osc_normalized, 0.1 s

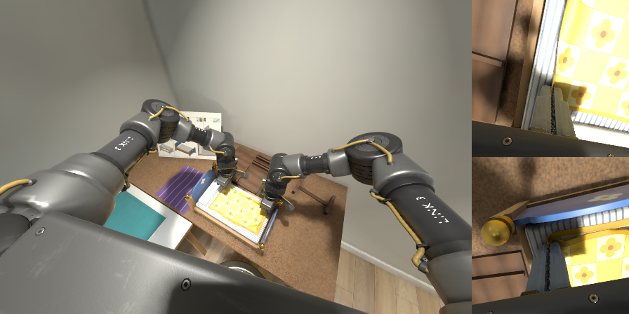R 443 -44 106, 0 0 -100, -96 26 0, 2. L 500 162 105, 0 0 -100, -96 26 0, 2. Base. Camera 124 20 816, 62 16 -77, 26 -97 0

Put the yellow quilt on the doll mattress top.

[0.000, 0.000, 0.000, 0.000, 0.000, 0.000, 1.00, 0.000, 0.000, 0.000, 0.000, 0.000, 0.000, 0.99, 0.000, 0.000, 0.000]
